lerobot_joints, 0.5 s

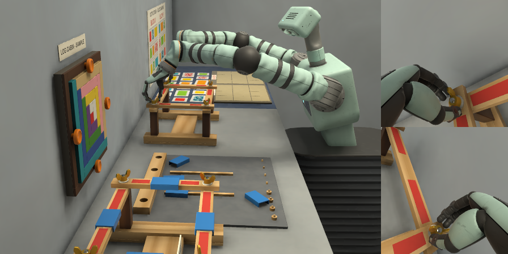R joints 117 56 -86 66 120 -65 24, 718 -158 178, 4 0 -100, 87 50 4, 21, tips 13 22 104, 18 56 105, 3 56 105. L joints 127 44 -102 61 111 -82 89, 727 142 178, 0 1 -100, -95 -32 0, 23, tips 15 -21 105, 18 -57 105, 3 -56 105. Torso joints 132. Base. Camera 487 1716 625, 6 -94 -33, -100 -6 0
{"right_j1.pos": 116.7, "right_j2.pos": 56.0, "right_j3.pos": -85.9, "right_j4.pos": 66.0, "right_j5.pos": 119.9, "right_j6.pos": -65.0, "right_j7.pos": 23.6, "right_grip.pos": 26, "right_thumb_x.pos": 12.9, "right_thumb_y.pos": 22.3, "right_thumb_z.pos": 104.1, "right_index_x.pos": 17.8, "right_index_y.pos": 55.8, "right_index_z.pos": 105.5, "right_middle_x.pos": 3.1, "right_middle_y.pos": 56.2, "right_middle_z.pos": 104.9, "left_j1.pos": 127.2, "left_j2.pos": 43.6, "left_j3.pos": -101.5, "left_j4.pos": 61.3, "left_j5.pos": 110.5, "left_j6.pos": -82.3, "left_j7.pos": 89.0, "left_grip.pos": 28, "left_thumb_x.pos": 15.1, "left_thumb_y.pos": -21.3, "left_thumb_z.pos": 105.0, "left_index_x.pos": 17.6, "left_index_y.pos": -57.1, "left_index_z.pos": 105.2, "left_middle_x.pos": 3.4, "left_middle_y.pos": -56.4, "left_middle_z.pos": 105.4, "t1.pos": 132.3, "forward.pos": 0.0, "left.pos": 0.0, "turn_left.pos": 0.0}

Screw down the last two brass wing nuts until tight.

{"right_j1.pos": 127.5, "right_j2.pos": 50.9, "right_j3.pos": -102.0, "right_j4.pos": 68.0, "right_j5.pos": 111.2, "right_j6.pos": -71.8, "right_j7.pos": 70.8, "right_grip.pos": 26, "right_thumb_x.pos": 13.0, "right_thumb_y.pos": 22.8, "right_thumb_z.pos": 104.1, "right_index_x.pos": 17.8, "right_index_y.pos": 55.8, "right_index_z.pos": 105.8, "right_middle_x.pos": 3.3, "right_middle_y.pos": 55.8, "right_middle_z.pos": 105.1, "left_j1.pos": 118.3, "left_j2.pos": 51.0, "left_j3.pos": -86.5, "left_j4.pos": 61.2, "left_j5.pos": 116.6, "left_j6.pos": -69.2, "left_j7.pos": 36.6, "left_grip.pos": 24, "left_thumb_x.pos": 9.8, "left_thumb_y.pos": -24.1, "left_thumb_z.pos": 104.0, "left_index_x.pos": 18.1, "left_index_y.pos": -56.0, "left_index_z.pos": 105.5, "left_middle_x.pos": 3.5, "left_middle_y.pos": -56.5, "left_middle_z.pos": 105.3, "t1.pos": 131.2, "forward.pos": 0.0, "left.pos": -0.1, "turn_left.pos": 0.0}
